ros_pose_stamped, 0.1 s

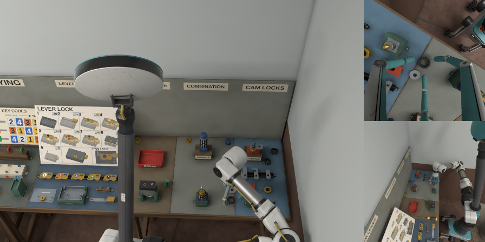R 524 -335 30, 0 0 -100, -17 99 0, 60, tips 0 -36 199, 31 18 199, -31 18 199. Base. Camera -490 -403 1668, 64 18 -74, 23 -97 -3
pose: {position: {x: 0.5242, y: -0.3349, z: 0.0304}, orientation: {x: 0.086, y: -0.996, z: 0.002, w: 0.001}}
gripper: {position: 0.0596}
thumb: {thumb_x: 0.0000, thumb_y: -0.0364, thumb_z: 0.1993}
index: {index_x: 0.0312, index_y: 0.0181, index_z: 0.1993}
middle: {middle_x: -0.0311, middle_y: 0.0184, middle_z: 0.1993}
base: {forward: 0.0000, left: 0.0000, turn_left: 0.000}

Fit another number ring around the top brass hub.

pose: {position: {x: 0.5244, y: -0.3347, z: 0.0303}, orientation: {x: 0.088, y: -0.996, z: 0.000, w: -0.001}}
gripper: {position: 0.0601}
thumb: {thumb_x: 0.0000, thumb_y: -0.0366, thumb_z: 0.1993}
index: {index_x: 0.0314, index_y: 0.0183, index_z: 0.1993}
middle: {middle_x: -0.0313, middle_y: 0.0186, middle_z: 0.1993}
base: {forward: -0.0001, left: 0.0000, turn_left: 0.000}
